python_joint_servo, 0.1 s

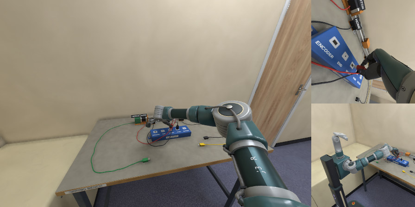R joints 109 34 -125 74 -121 68 -136, 709 -313 90, -5 -60 -80, 100 -9 1, 0, tips 15 37 124, 16 59 125, 6 45 62, -10 43 56, -22 42 51. Torso joints 615. Base. Head -17 23. Camera 143 -31 523, 88 -27 -39, -29 -96 0
arm.servo_j([1.899, 0.593, -2.181, 1.290, -2.119, 1.178, -2.370])
arm.gripper.move(0.000)
arm.move_thumb(0.015, 0.037, 0.124)
arm.move_index(0.016, 0.059, 0.125)
arm.move_middle(0.006, 0.045, 0.062)
arm.move_ring(-0.010, 0.043, 0.056)
arm.move_little(-0.022, 0.042, 0.051)
torso.move(0.615)
base.move(0.000, 0.000, 0.000)
head.move(-0.296, 0.395)

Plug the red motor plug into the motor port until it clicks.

arm.servo_j([1.895, 0.591, -2.180, 1.282, -2.114, 1.172, -2.378])
arm.move_thumb(0.019, 0.071, 0.107)
arm.move_index(0.023, 0.025, 0.107)
arm.move_ring(-0.010, 0.044, 0.056)
head.move(-0.295, 0.393)
